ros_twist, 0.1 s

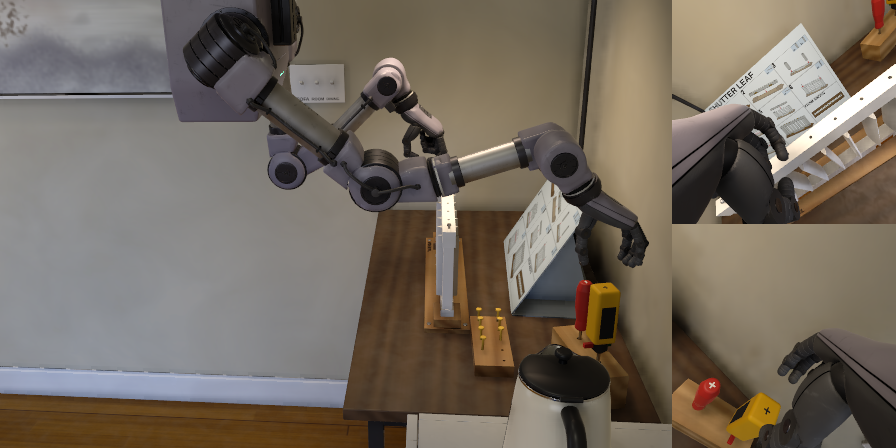R 697 -195 282, -1 0 -100, 98 22 -1, 58, tips 15 10 124, 24 83 125, 5 83 125, -14 84 121, -36 83 109. L 370 286 306, -12 5 -99, -99 0 12, 9, tips 15 -29 108, 22 -63 109, 5 -43 74, -11 -40 66, -27 -37 59. Base. Camera 384 -1460 853, -12 92 -37, 99 12 -3

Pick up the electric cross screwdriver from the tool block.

right_twist: {linear: {x: 0.014, y: 0.005, z: -0.003}, angular: {x: -0.02, y: -0.03, z: 0.02}}
right_gripper: {position: 0.058}
right_thumb: {thumb_x: 0.000, thumb_y: 0.000, thumb_z: 0.000}
right_index: {index_x: 0.000, index_y: 0.000, index_z: 0.000}
right_middle: {middle_x: 0.000, middle_y: 0.000, middle_z: 0.000}
right_ring: {ring_x: 0.000, ring_y: 0.000, ring_z: 0.000}
right_little: {little_x: 0.000, little_y: 0.000, little_z: 0.000}
left_twist: {linear: {x: 0.000, y: 0.000, z: 0.000}, angular: {x: 0.00, y: 0.00, z: 0.00}}
left_gripper: {position: 0.009}
left_thumb: {thumb_x: 0.000, thumb_y: 0.000, thumb_z: 0.000}
left_index: {index_x: 0.000, index_y: 0.000, index_z: 0.000}
left_middle: {middle_x: 0.000, middle_y: 0.000, middle_z: 0.000}
left_ring: {ring_x: 0.000, ring_y: 0.000, ring_z: 0.000}
left_little: {little_x: 0.000, little_y: 0.000, little_z: 0.000}
cmd_vel: {linear: {x: 0.000, y: 0.000}, angular: {z: 0.00}}
